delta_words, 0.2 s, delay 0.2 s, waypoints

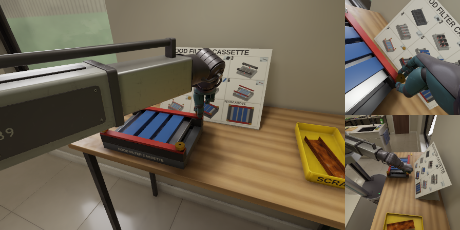R 78 341 598, -1 100 -1, 9 1 100, 20, tips 15 30 122, 24 65 123, 6 65 122, -8 28 67, -16 30 58. Base. Camera 425, -3 50 86, 100 6 0

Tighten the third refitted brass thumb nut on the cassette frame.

R up 2 away 1 tipaway 1 cw 50 close 15t502511496i499494499m500496499r500500497l500501499 B500500500
